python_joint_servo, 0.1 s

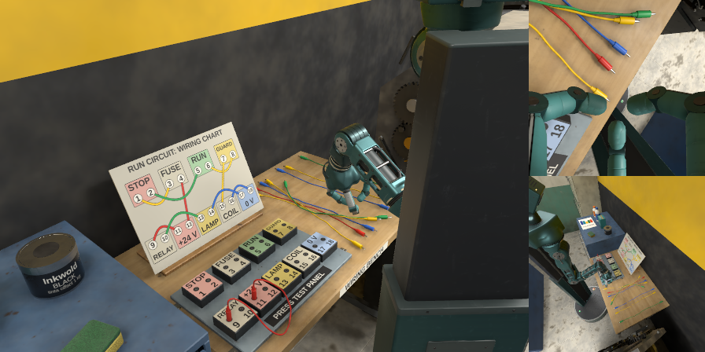R joints -39 -12 133 -7 -92 155, 306 93 122, 10 -39 -92, -59 -77 26, 24, tips 0 -20 137, 17 10 137, -18 10 137. Torso joints 775. Base. Camera -655 310 757, 87 3 -48, 1 -100 -4
arm.servo_j([-0.673, -0.209, 2.318, -0.131, -1.608, 2.706])
arm.gripper.move(0.024)
arm.move_thumb(0.000, -0.020, 0.137)
arm.move_index(0.017, 0.010, 0.137)
arm.move_middle(-0.018, 0.010, 0.137)
torso.move(0.775)
base.move(0.000, 0.000, 0.000)

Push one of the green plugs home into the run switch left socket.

arm.servo_j([-0.496, -0.183, 2.176, -0.178, -1.471, 2.690])
arm.move_index(0.017, 0.011, 0.137)
